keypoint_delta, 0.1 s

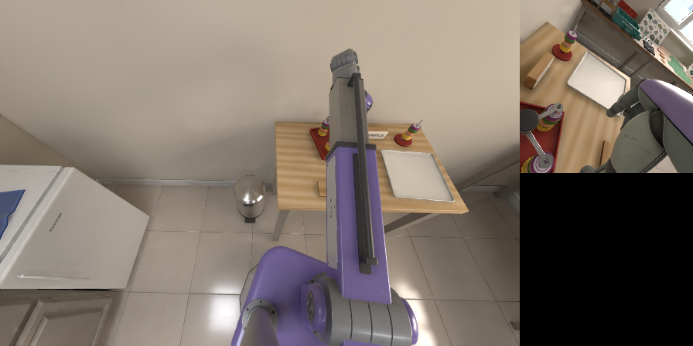R 382 534 604, 0 100 0, 97 0 -24, 43, tips 15 5 122, 15 90 122, 7 36 86, -8 31 78, -18 32 70. Base. Camera 810, 0 85 52, 100 0 0

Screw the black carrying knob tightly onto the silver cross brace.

done
